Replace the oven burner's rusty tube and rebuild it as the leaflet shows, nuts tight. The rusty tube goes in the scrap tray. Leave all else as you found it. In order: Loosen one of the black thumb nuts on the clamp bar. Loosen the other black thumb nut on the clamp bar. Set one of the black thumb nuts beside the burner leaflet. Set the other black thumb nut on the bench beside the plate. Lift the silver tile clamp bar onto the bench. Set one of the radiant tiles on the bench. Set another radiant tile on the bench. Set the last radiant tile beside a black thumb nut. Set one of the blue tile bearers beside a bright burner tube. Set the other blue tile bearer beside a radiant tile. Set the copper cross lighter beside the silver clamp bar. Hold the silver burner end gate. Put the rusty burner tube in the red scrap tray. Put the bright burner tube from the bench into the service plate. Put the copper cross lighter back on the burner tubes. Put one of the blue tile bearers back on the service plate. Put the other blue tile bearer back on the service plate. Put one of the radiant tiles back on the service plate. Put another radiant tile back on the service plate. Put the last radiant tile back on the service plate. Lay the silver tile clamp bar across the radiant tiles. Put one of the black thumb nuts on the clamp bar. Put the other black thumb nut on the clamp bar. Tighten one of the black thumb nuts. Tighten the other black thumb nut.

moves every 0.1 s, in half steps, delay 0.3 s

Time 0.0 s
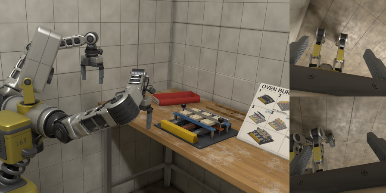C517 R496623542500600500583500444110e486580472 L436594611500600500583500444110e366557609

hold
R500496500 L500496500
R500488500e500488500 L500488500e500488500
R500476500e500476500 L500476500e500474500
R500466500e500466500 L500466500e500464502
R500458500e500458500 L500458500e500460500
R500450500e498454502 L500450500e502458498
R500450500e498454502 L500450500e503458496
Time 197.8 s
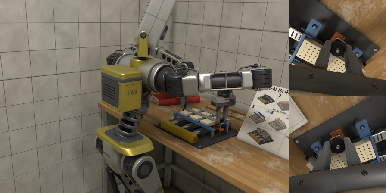C517 R597629578501600500408501460026e608559508 L558630629500600500550500586027e504555672

R498500500500598500500 L500500500500598500500
R498500500500602500500 L500500500500600500500
R498500498500602500500e498494502 L500500500500600500500e500502500
R500500498500600500500 L500500500500600500500
R500500498500600500500 L500500500500600500500
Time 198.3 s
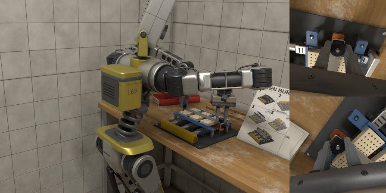C517 R597629578500600500402500520026e608558508 L558630629500600500591500541027e504557673

R500500498500602500500 L500500500500600500500
R500500498500602500500e500496502 L500500500500600500500
R500500498500600500500 L500500500500602500500
R503500496500600500500e498492500 L500500500500602500500
R503500496500602500500 L500500500500600500500e500502500
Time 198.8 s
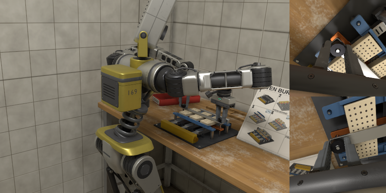C517 R597629578500600500461500592026e608557509 L558630629500600500586500449027e503558673

R503500496500602500500 L500498500500600500500
R501500496500602500500 L500498500500602500500
R501500494500604500500 L500498500500604500500
R501500494500596500500 L500500500500596500500e500502500
R501500494498560500500 L500500500500560500500
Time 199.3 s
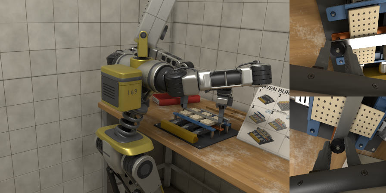C517 R597629579500600500553500585026e607556509 L558630629500600500508500400027e503559673

hold
hold
hold
R499500494498504502520 L500500500500502500519
hold
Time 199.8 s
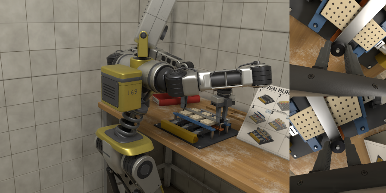C517 R597629579500600501589499545026e607556509 L558630629500600500455499411027e503560673

R500500498500500500500
hold
R500490500 L500490500
R500472500 L500472500
R500456498500498500500e494474489 L496456497500498498500
